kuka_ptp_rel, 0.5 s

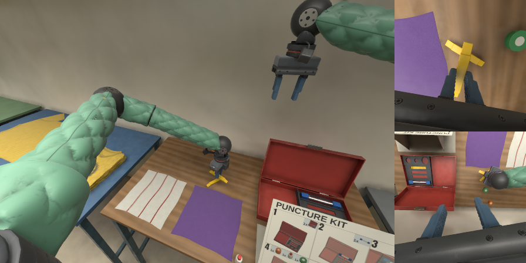R joints 106 35 -82 105 107 -102 58, 703 -68 565, 0 0 -100, -25 97 0, 54. L joints 91 36 -117 107 82 -65 -38, 704 121 92, 1 1 -100, 93 -36 0, 17. Torso joints 798. Base. Camera 141 32 757, 77 29 -56, 35 -94 0

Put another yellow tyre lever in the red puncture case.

R: PTP_REL {A1 -0.80, A2 0.25, A3 -0.44, A4 0.76, A5 -0.79, A6 0.79, A7 0.20}
L: PTP_REL {A1 -2.45, A2 -9.35, A3 2.45, A4 0.89, A5 -2.31, A6 -1.88, A7 16.05}
L: GRIP(0.0)
SET_torso({t1 14.2})
